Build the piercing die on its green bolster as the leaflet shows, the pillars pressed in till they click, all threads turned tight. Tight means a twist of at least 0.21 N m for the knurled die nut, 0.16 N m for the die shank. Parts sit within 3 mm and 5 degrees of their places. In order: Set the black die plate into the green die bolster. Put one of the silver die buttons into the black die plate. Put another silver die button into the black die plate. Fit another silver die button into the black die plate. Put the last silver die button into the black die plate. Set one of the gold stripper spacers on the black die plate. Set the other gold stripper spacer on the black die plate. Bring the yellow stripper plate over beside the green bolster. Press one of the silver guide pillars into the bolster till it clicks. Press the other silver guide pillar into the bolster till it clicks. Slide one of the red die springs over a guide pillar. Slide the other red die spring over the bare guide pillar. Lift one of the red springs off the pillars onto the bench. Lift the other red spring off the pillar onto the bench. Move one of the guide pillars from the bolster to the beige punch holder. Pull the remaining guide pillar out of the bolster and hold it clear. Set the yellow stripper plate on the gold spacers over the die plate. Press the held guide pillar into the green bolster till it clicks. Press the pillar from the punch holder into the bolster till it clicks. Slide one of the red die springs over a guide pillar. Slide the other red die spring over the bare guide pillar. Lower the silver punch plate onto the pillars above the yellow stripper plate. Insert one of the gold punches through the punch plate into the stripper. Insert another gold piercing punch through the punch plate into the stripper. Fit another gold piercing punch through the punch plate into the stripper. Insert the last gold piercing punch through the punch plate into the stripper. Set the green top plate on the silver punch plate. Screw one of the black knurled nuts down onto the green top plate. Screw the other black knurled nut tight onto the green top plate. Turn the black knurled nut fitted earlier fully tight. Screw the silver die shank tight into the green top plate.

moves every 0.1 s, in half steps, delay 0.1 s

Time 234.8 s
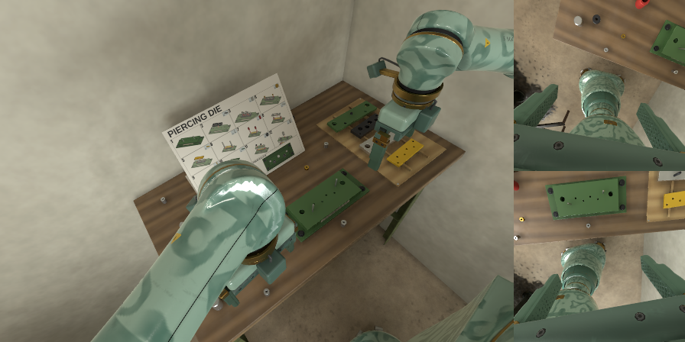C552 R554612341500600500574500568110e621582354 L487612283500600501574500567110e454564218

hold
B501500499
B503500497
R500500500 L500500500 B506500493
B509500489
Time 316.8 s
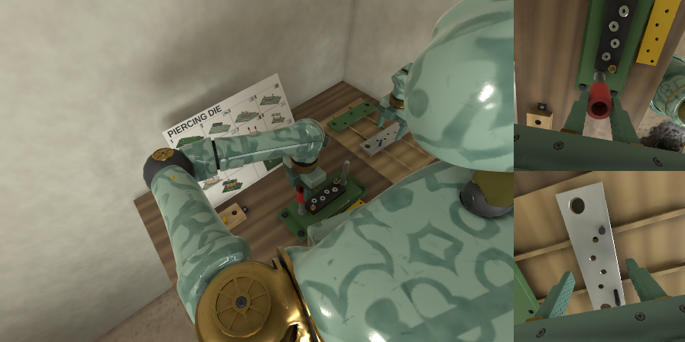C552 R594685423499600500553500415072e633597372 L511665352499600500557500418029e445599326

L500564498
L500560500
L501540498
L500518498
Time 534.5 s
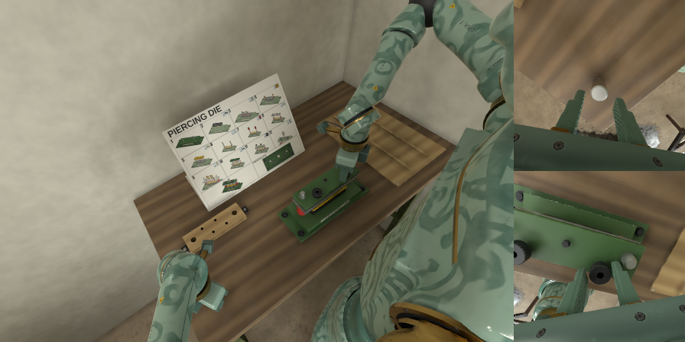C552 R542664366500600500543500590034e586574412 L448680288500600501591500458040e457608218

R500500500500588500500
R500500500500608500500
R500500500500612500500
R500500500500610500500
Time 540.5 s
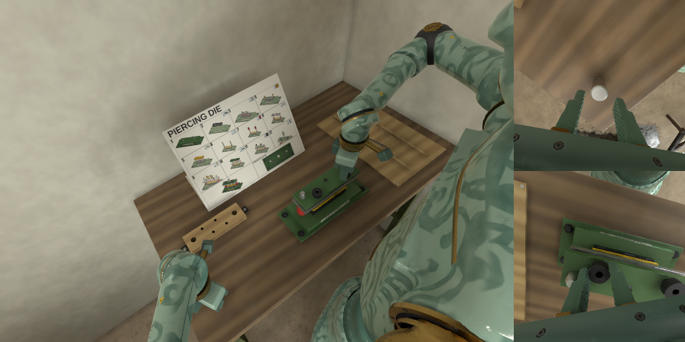C552 R542664366500600500453500412027e596599413 L448680288500600501591500458040e457608218

hold
R500500500500502500510 L516486515500490500500
R500500500500500500508 L536474530500480500500
L554468547500472500500
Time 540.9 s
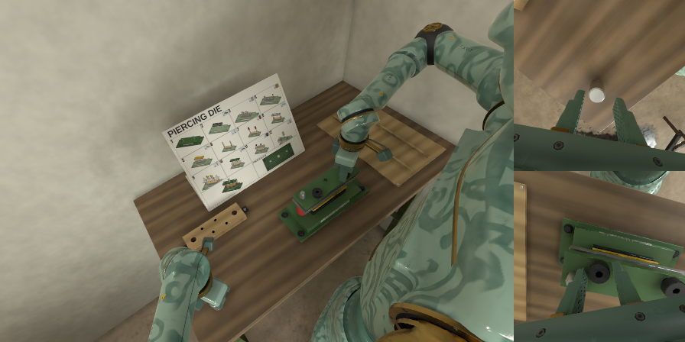C552 R542664366500600500452500412037e596599413 L450678290500600501593500462040e457608219

L565466556500466500500
L573466563500462500500
R502494500 L573470565498462500500
R500472502 L573472565500462500500
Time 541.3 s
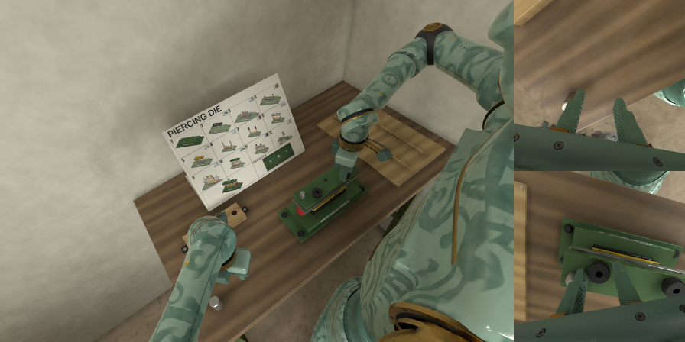C552 R542664366500600500452500412035e596599413 L464671302499600501599501487040e454608229

R502446508 L573472565500460500503
R503428528 L575472564500460500500
R505424554 L575474564500462500500
R507444581 L575474564500462498500e510492592
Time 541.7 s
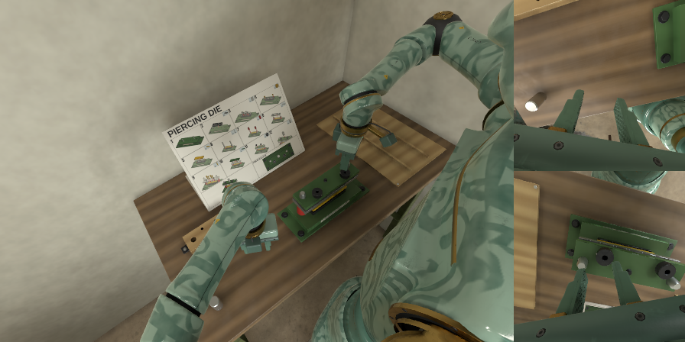C552 R543652370500600500452500412035e599593414 L480665316499600500599501515043e452607247

R509472597 L576474566501460498500
R510498602 L574476567502460500500
R509512605 L573478565500462500500
R509524607 L575478564500462500500
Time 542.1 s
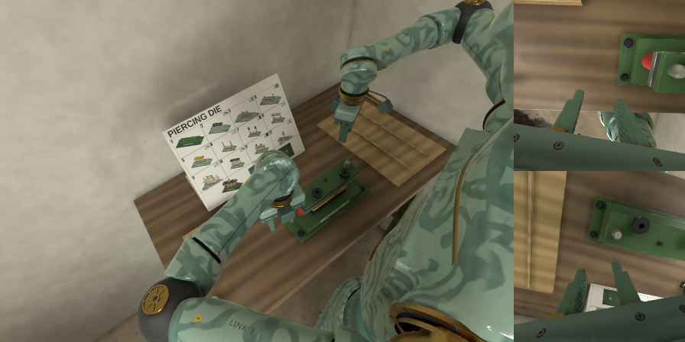C552 R544647388500600500452500412035e612587414 L494661329500600500592500540043e455604268

R508532603 L576480566502462500500
R510538600 L576482566502462500500e547484585
R509540597 L573486565502464500500
R507536579 L560494551502470500500
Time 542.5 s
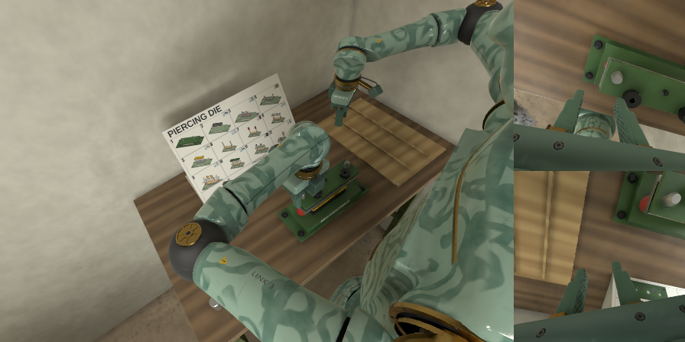C552 R546654413500600499452500412035e618588413 L513656344499600500575501566043e464598288

R506528558 L544502537502476500500
R503516530 L523504519
R500506508
hold
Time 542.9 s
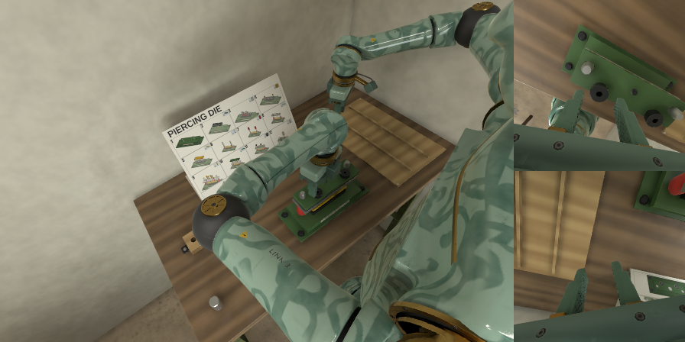C552 R547659423500600500452500412035e618590413 L521657351499600500565500576043e472597298

L500498498500500500500
hold
hold
L500506500500486500500
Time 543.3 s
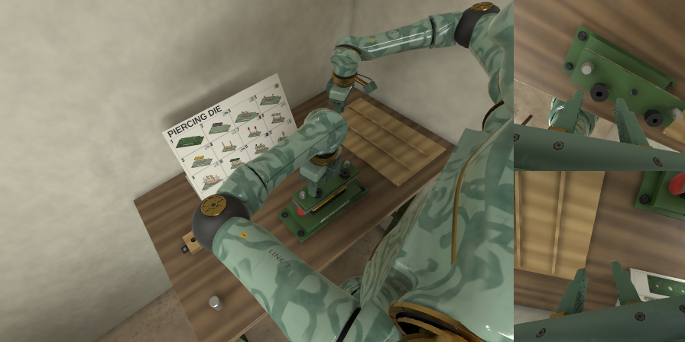C552 R547659423500600500452500412035e618590413 L521657351499600500565500576043e472597298

L500510498500474500500
L500512498500468500500
L500512500502468500500
L502510500502470500500
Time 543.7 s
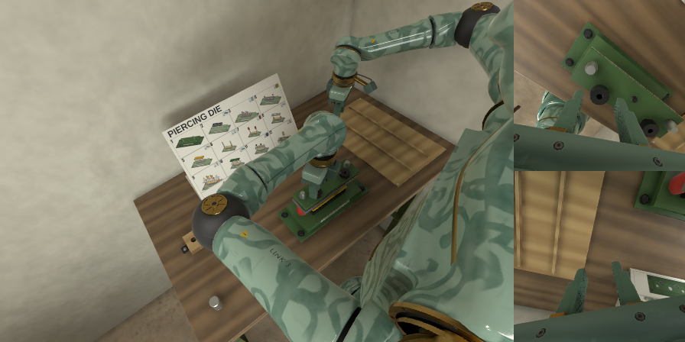C552 R547659423500600500452500412035e618590413 L521659351499600500549500587043e472596298

L501512498500472500500e501510498
L500522500500482498500e504520499
L500528500
L500520498
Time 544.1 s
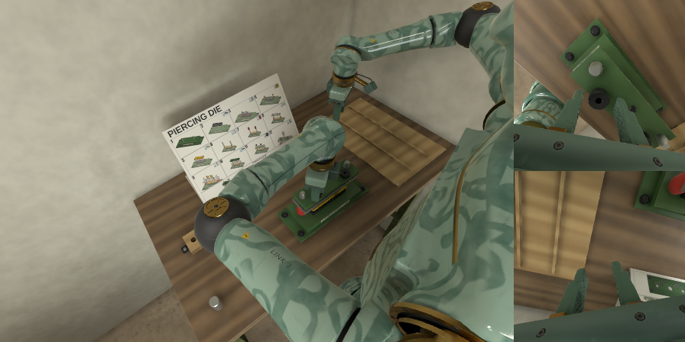C552 R547659423500600500452500412035e618590413 L521662351500600500535500594043e473598298

hold
hold
L500498500500500502460
L500500500500500502460
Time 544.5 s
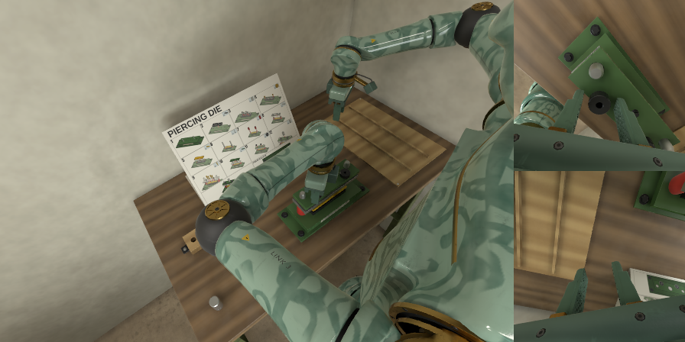C552 R547659423500600500452500412035e618590413 L521665351501600500534499594043e473600297

L500500500500500500472
hold
L502500500500508500500
L502500500500542500500
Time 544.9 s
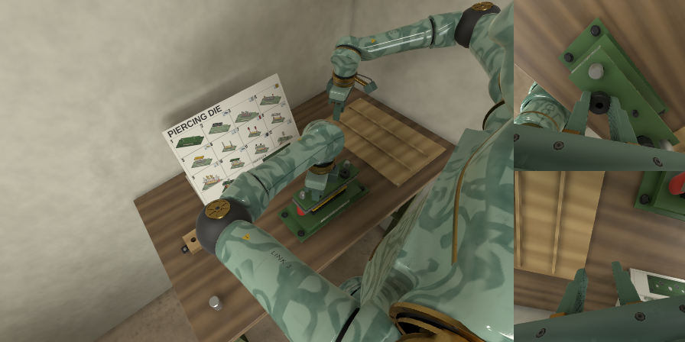C552 R547659423500600500452500412035e618590413 L521665351500600500535500594025e473600297

L502500500500580500500
L502500500500600500500e502528493
L502500500500606500500
L500500500500606500500
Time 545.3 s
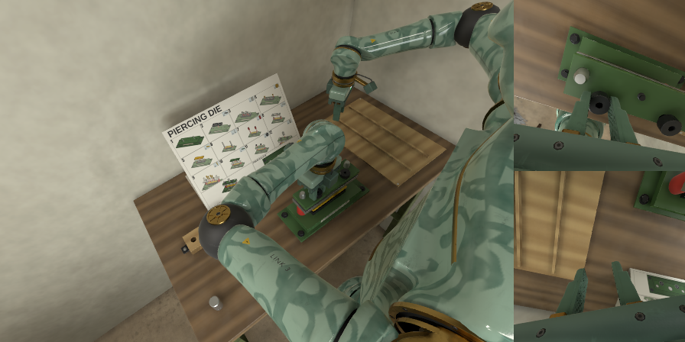C552 R547659423500600500452500412035e618590413 L521665351500600500581500559025e473603297

L500500500500604498500
L502500500500604498500e504528493
L502500500502604500500
L502500500500604498500
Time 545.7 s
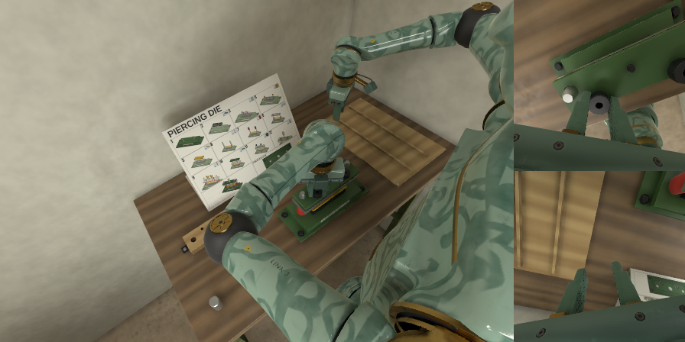C552 R547659423500600500452500412035e618590413 L521665351500600500599500487025e474608296

L500498500500604498500e506528492
L502500500500606500500
L502498500500606500500
L500498500500606498500
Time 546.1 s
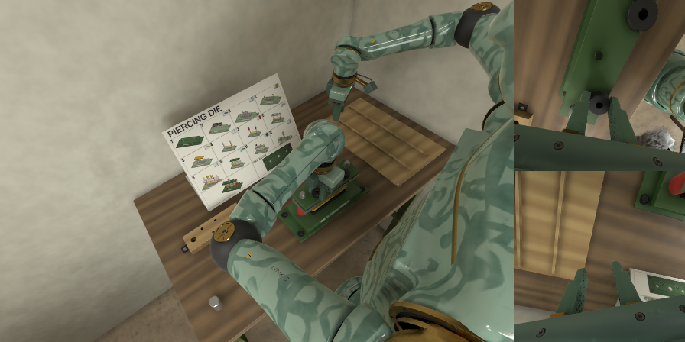C552 R547659423500600500452500412035e618590413 L521665351500600500562501422025e476613295

L500498500500606498500e511526493
L500498500500606500500
L500498500500606500500
L500498500500606500500e511524495
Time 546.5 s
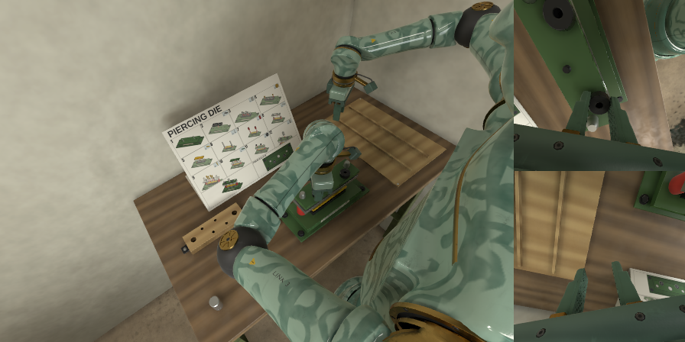C552 R547659423500600500452500412035e618590413 L521665351500600500491500400025e477618294

L500498500500606500500
L500498500500606500500
L500498500500600500500e514522497
L502498500500566500500
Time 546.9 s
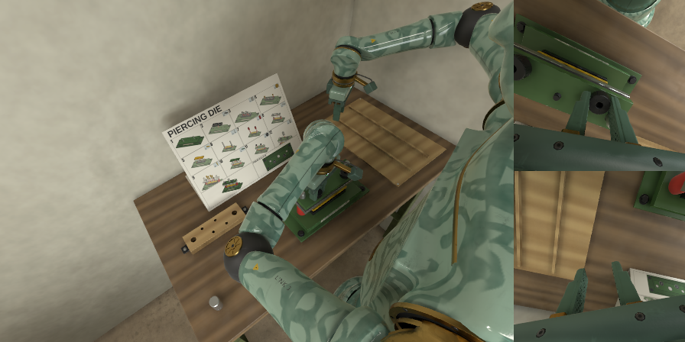C552 R547659423500600500452500412035e618590413 L520665351500600500426500433027e480622293

L502498500500526500500
hold
hold
L502498500502502500510
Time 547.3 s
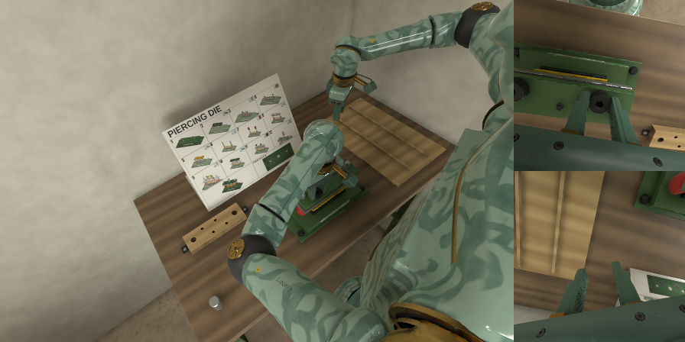C552 R547659423500600500452500412035e618590413 L520665351500600500414500449027e481625292

L502498500502502500508
hold
hold
L500496498
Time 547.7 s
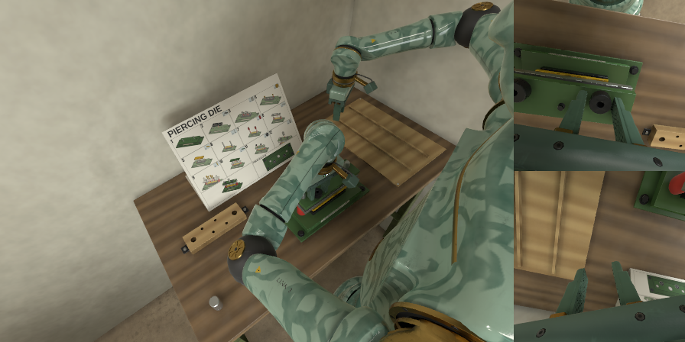C552 R547659423500600500452500412035e618590413 L521664351500600501414500449035e481625292

L497474497500494500500
L492450494500484500500
L474438477498474500500
L453440458498468500500
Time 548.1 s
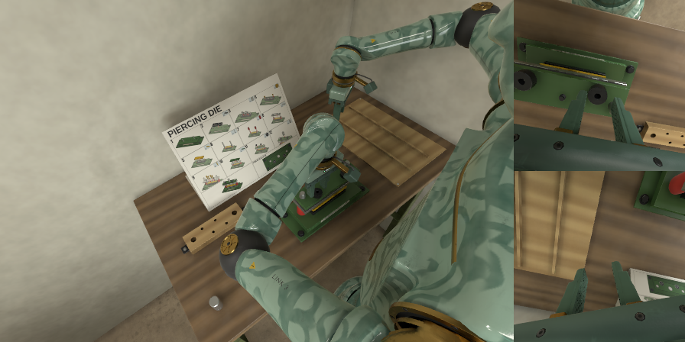C552 R547659423500600500452500412035e618590413 L519657350500600501418500443035e478620293

L437458443500464498500
L428478433500462498500e439478426
L423498430498462500500e447494416
L424510432498464500505e454502412
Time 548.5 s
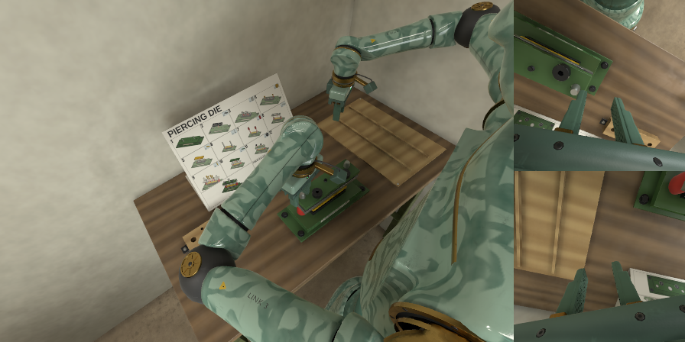C552 R547659423500600500452500412035e618590413 L505650338500600501436501423035e465611283

L424518432498462500500e461506407
L424522432500462500500e470510402
L426526431500462500500e480514402
L428530433498464500500
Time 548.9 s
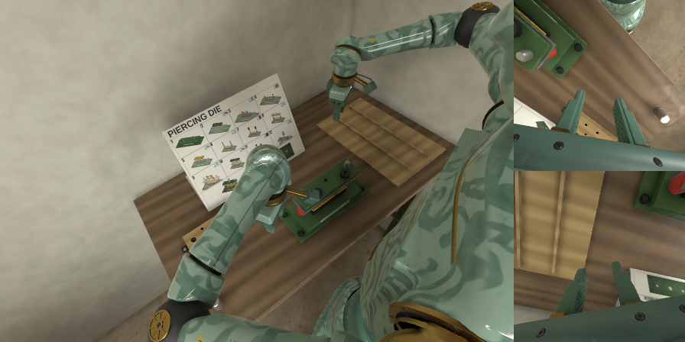C552 R547659423500600500452500412035e618590413 L489654324500600501460501409040e456612263

L429534435498464500500
L429536435498462500500
L429538435500462500500
L429540437500464500500
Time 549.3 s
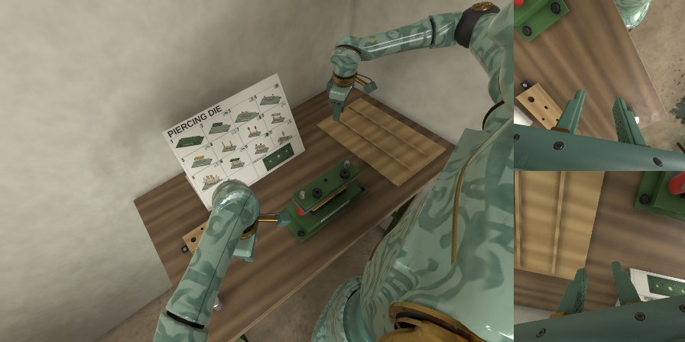C552 R547659423500600500452500412035e618590413 L473661310500600500487500401040e455614243

L431542436498464500500
L432544438498464500500
L432546440500462502500
L437548443500464502500
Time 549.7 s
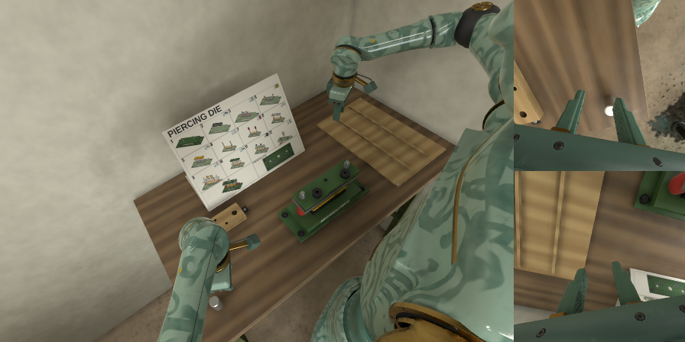C552 R547659423500600500452500412035e618590413 L460669299500600500510500401040e457615226

L450544454500470502500
L465536467500478500500
L482520484500488500500
L495506495
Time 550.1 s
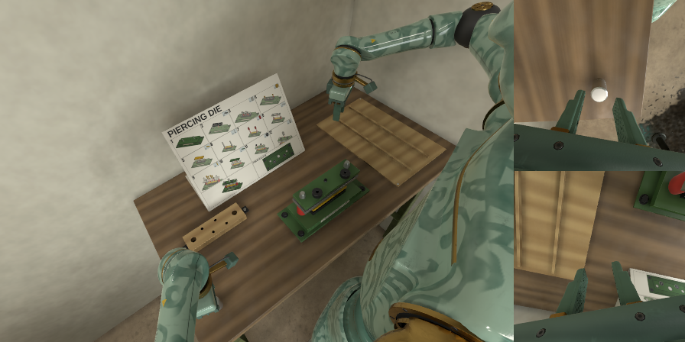C552 R547659423500600500452500412035e618590413 L448680288500600500534500406040e460616217

hold
hold
L500516500
L500534500
L502546500
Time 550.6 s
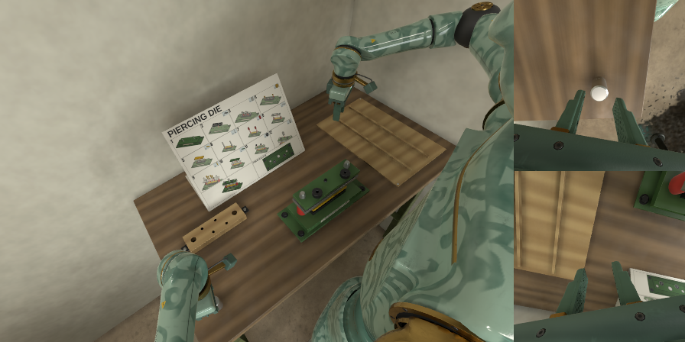C552 R547659423500600500452500412035e618590413 L448681288500600501534501406040e460616217

L500546500
L500530498
L500510500500500502500
hold
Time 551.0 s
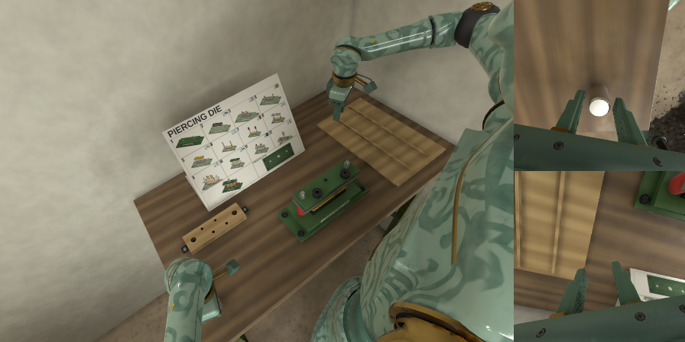C552 R547659423500600500452500412035e618590413 L448690288500600500534500406040e462620218

hold
hold
L501500498500500500460
hold
hold
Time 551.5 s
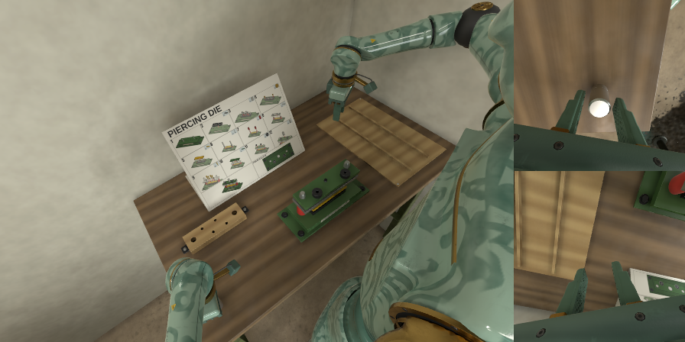C552 R547659423500600500452500412035e618590413 L448690288499600500534501406040e462620218

L500498500
L502488501500496500500
L506466507500490500500
L519446518500482500500
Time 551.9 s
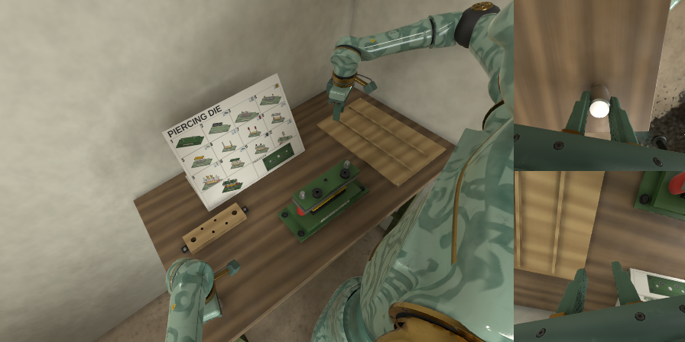C552 R547659423500600500452500412035e618590413 L448690288499600500535500406026e462620218

L538432536500470500500
L553432551500464500500
L562438559500462500500
L566446562500462500500
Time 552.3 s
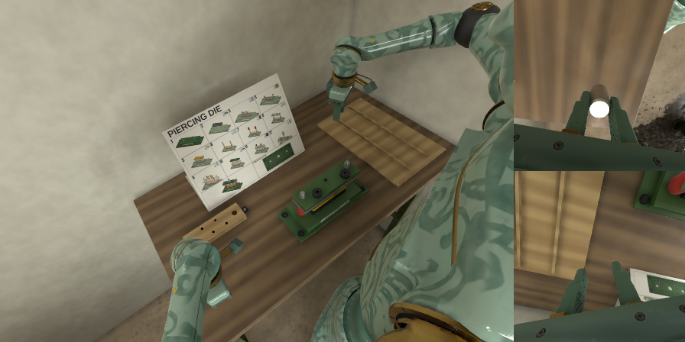C552 R547659423500600500452500412035e618590413 L455677295499600501553501415026e459617222

L569452564500462498500
L569456566500462498500e488496579
L572458567500462500500
L574462569500462500500
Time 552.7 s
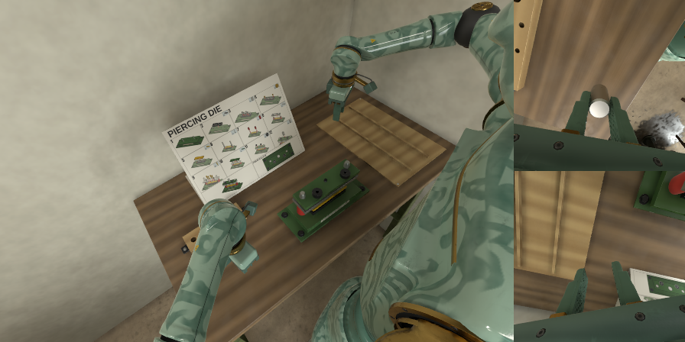C552 R547659423500600500452500412035e618590413 L470666308500600500574500433026e455615238

L574464569502460500500
L572468569502460500500
L572470569500462500500
L572472569500462498500e519476596
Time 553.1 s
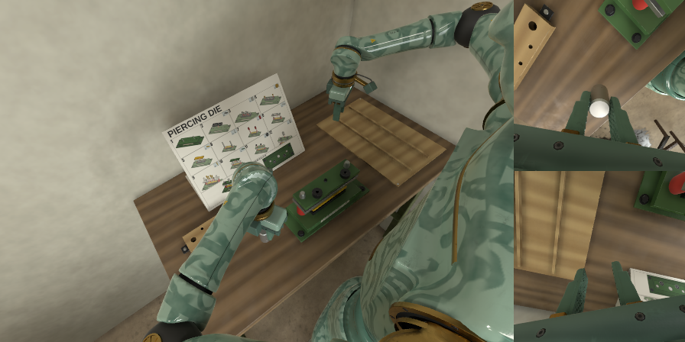C552 R547659423500600500452500412035e618590413 L485659323499600500590501457026e455611258

L574472569501460498500e526476592
L574474569502462500500e532474591
L574478569502462500500
L575482570502462500500
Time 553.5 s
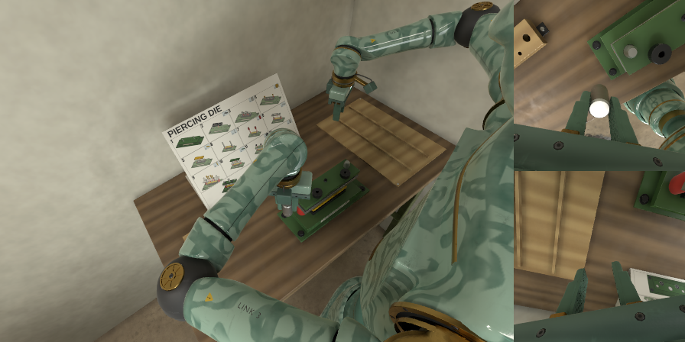C552 R547659423500600500452500412035e618590413 L501654338500600500599500484026e460605279

L575484570500462500500
L577490570500462500500e562482580
L577496572502460500500e569492572
L564508563502464500500
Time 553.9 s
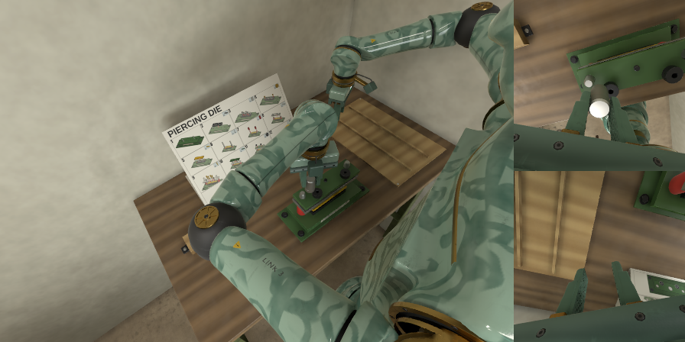C552 R547659423500600500452500412035e618590413 L516651351500600499600500509026e472599297

L546520545502472500500
L526522524504482499500
L511512510
hold
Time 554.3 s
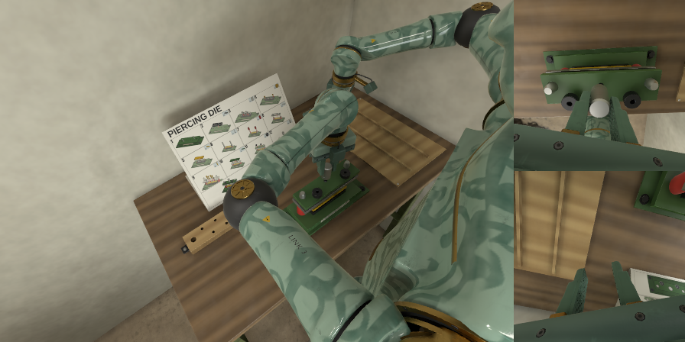C552 R547659423500600500452500412035e618590413 L529654363500600500594500533026e484600307

hold
hold
hold
L500508498
L500518498
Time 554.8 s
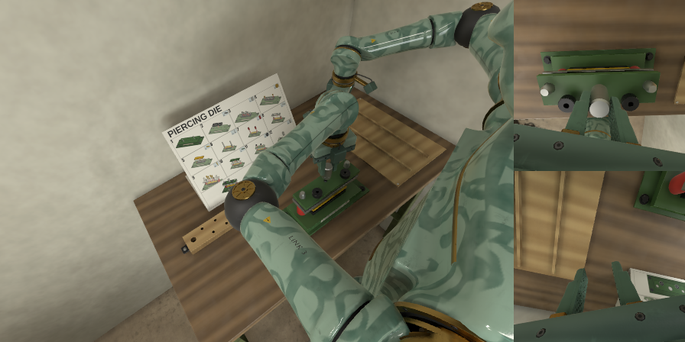C552 R547659423500600500452500412035e618590413 L529655364500600501594500534026e484600306

L500518498
L500510498
L500506498
L500504500
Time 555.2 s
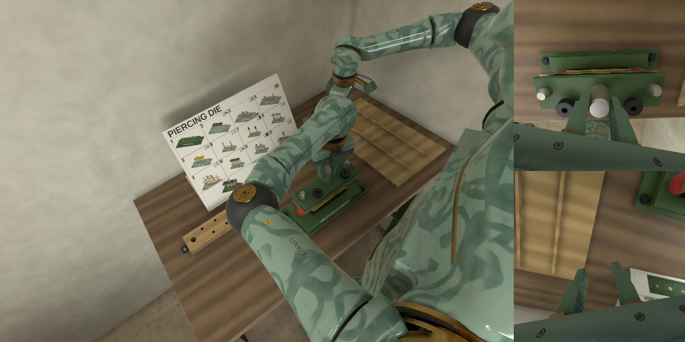C552 R547659423500600500452500412035e618590413 L529658364500600501594500534026e484603306

L500502500
hold
hold
L500502500500544500500
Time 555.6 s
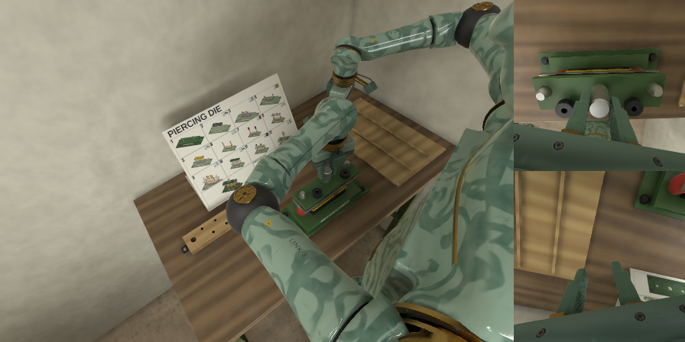C552 R547659423500600500452500412035e618590413 L529659363500600501594500534026e484603306

L500502500500588500500
L500502500500604500500e509532496
L500502500500606500500
L500502500500608498500
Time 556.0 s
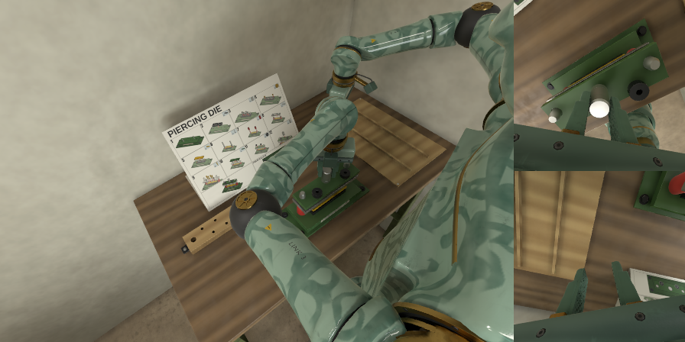C552 R547659423500600500452500412035e618590413 L529659363499600501599501484026e485606305

L500502500500606498500
L500502500500606498500e509532494
L502502500500606498500
L502502500500608498500
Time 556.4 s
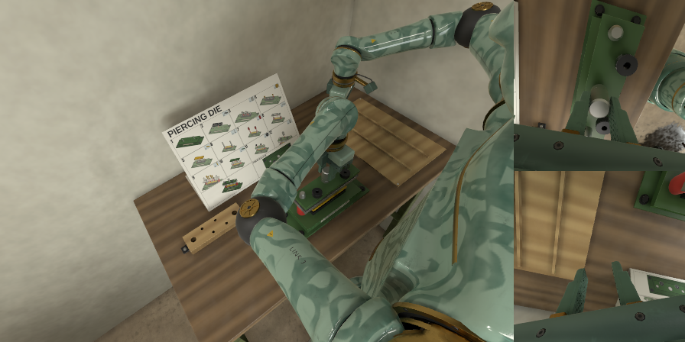C552 R547659423500600500452500412035e618590413 L528659363499600501551501414026e487611305

L502502500500608498500
L502500500500608498500e515528494
L502500500498608499500
L502500500498606499500
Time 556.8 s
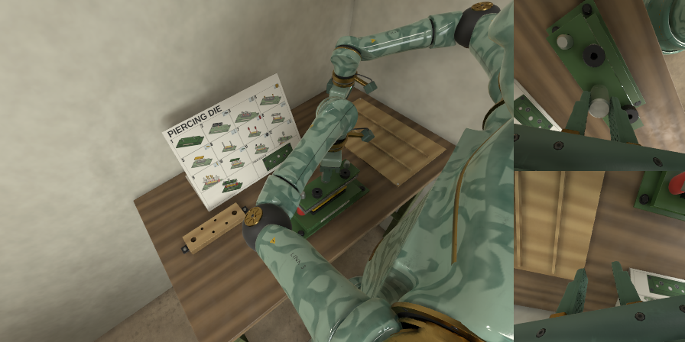C552 R547659423500600500452500412035e618590413 L528659363499600501475501403026e489616304

L502500500500606498500
L502500500500608498500e517526496
L502500500500608498500e508514498
L502500500500604498500
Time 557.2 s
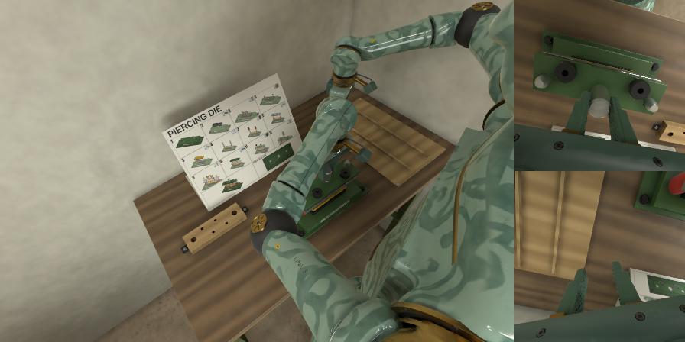C552 R547659423500600500452500412035e618590413 L528659363499600501413500450026e492621303

L502500500500604498500e500502500
L502500500500606498500
L502500500500606498500e498498499
L500500500500606498500
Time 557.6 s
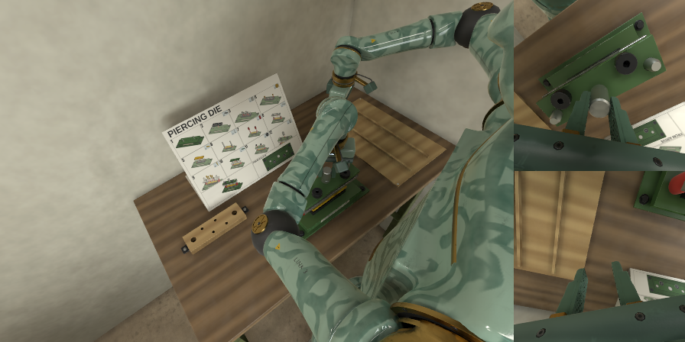C552 R547659423500600500452500412035e618590413 L528659363499600501403499526026e492622303

L500500500500606498500
L502500500500606498500
L502500500500600498500
L502500500499562496500
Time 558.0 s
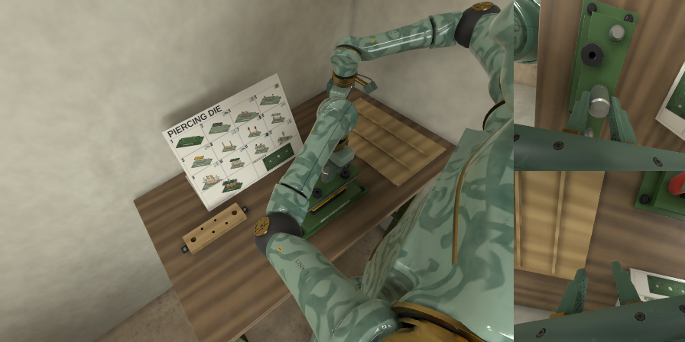C552 R547659423500600500452500412035e618590413 L528659363499600501449498586026e494623303

hold
L500500500500504498500
hold
hold
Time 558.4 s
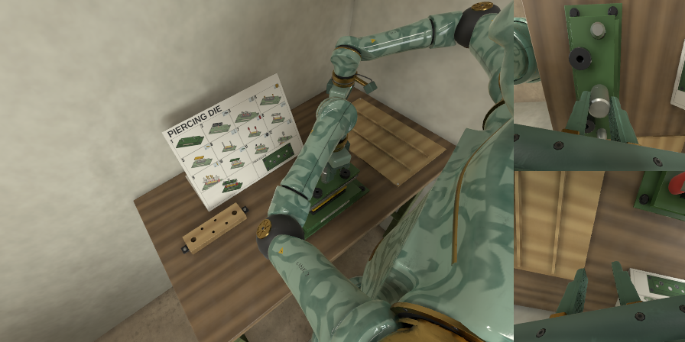C552 R547659423500600500452500412035e618590413 L529659363499600501467499594026e495624302

L500500500500498498510
L500500500498498499508
hold
hold
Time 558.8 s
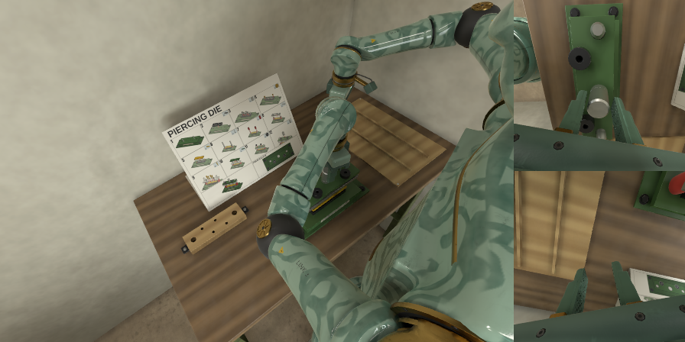C552 R547659423500600500452500412035e618590413 L528659364500600500466500594034e495624302

L501498498502494500500
L500498498502456500500
L500500498500414500500
L500500500500392500500
